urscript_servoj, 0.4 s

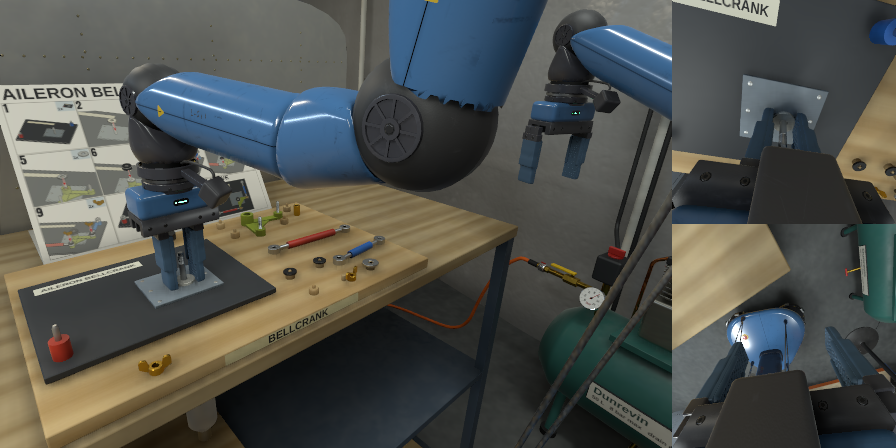R joints -3 -1 114 0 -113 4, 418 -195 131, 0 0 -100, 0 -100 0, 94. L joints 34 6 90 0 -96 -12, 407 433 44, 0 0 -100, 38 -93 0, 26. Torso joints 815. Camera -108 415 308, 87 -33 -37, -35 -94 2
servoj([-0.0607, -0.0171, 1.9854, 0.0006, -1.9678, 0.0618]) # right
rq_move(0) # right
servoj([0.5877, 0.0977, 1.5753, 0.0011, -1.6719, -0.2028]) # left
rq_move(186) # left
set_torso([0.815])

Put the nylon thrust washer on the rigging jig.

servoj([-0.0635, -0.0160, 1.9847, -0.0004, -1.9686, 0.0642]) # right
servoj([0.5893, 0.1015, 1.5651, 0.0017, -1.6674, -0.2044]) # left
rq_move(145) # left
